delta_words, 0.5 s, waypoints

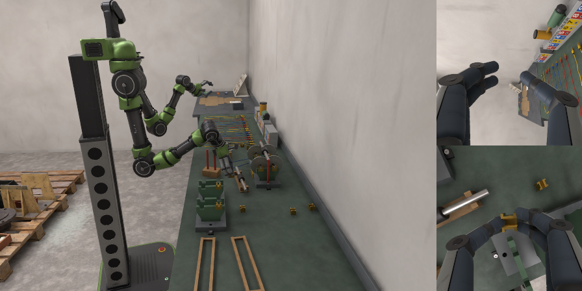R 47 608 1269, 33 91 -23, -26 -15 -95, 14, tips 0 -15 144, 12 16 146, -12 16 146. L -63 342 2073, 76 2 65, -2 100 -1, 30, tips 0 24 145, 12 -23 146, -12 -23 146. Base. Camera 1600, -1 35 94, 100 2 0

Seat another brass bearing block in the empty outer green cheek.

R left 64 down 11 away 13 tipnear 1 ccw 15 tipleft 1 close 14t500520491i500482492m500484494 L right 0 close 1t500500500i500500500m500500500 B500500500
